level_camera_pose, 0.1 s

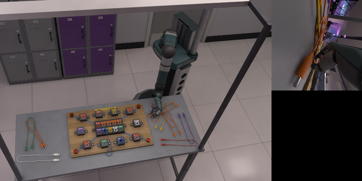R 300 1836 1281, -65 55 -52, 59 -7 -80, 6, tips 13 33 124, 15 65 127, 6 43 74. Base. Camera 1846, 8 77 63, 100 -10 0
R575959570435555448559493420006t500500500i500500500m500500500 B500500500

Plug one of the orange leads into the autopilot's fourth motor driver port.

R575960570435556448559493419000t502505500i501493499
